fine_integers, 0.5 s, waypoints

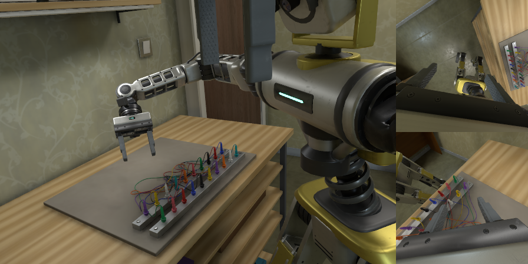R 373 -364 956, 1 74 -67, 100 -1 1, 69. L 295 173 1268, 0 0 -100, 0 -100 0, 110. Base. Camera 411 460 1312, -24 -90 -36, -95 29 -10
37267,-36427,95608,-17382,-17218,-7768,6950,29473,17319,126839,31400,39,7,11000,0,0,0

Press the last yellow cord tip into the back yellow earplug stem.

37781,-37016,97179,-17354,-17220,-7753,6950,29474,17317,126836,31400,39,6,11000,-3,0,0
